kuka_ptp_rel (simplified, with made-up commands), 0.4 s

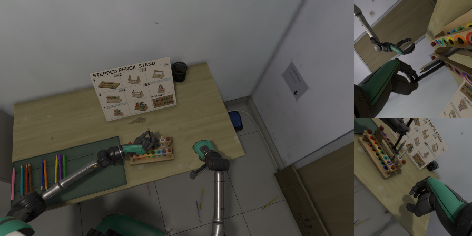R joints 48 36 -35 77 65 -66 -37, 607 -219 899, 10 -7 -99, 62 78 1, 24, tips 15 27 124, 21 66 125, 4 66 126, -13 67 122, -28 69 110. L joints 22 27 -36 99 -116 14 61, 593 31 951, 99 -11 -8, 11 99 1, 6, tips 15 -37 124, 24 -58 125, 7 -57 125, -11 -43 56, -22 -41 51. Torso joints 294. Base. Camera 271 -228 1937, 41 16 -90, 37 -93 1

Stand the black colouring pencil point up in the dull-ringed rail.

R: GRIP(24.0)
L: PTP_REL {A1 0.49, A2 0.72, A3 -1.42, A4 -0.88, A5 2.16, A6 -1.58, A7 -1.53}
L: GRIP(0.0)
